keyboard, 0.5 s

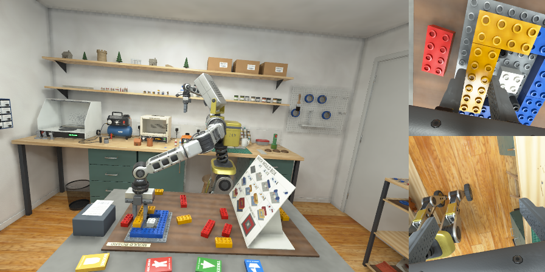R -163 97 1675, 0 100 0, -1 0 100, 110. L -240 505 722, 0 100 0, 100 0 4, 30. Base. Camera 1379, 1 18 98, 100 -7 0

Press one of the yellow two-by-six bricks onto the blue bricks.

L> r6 z15
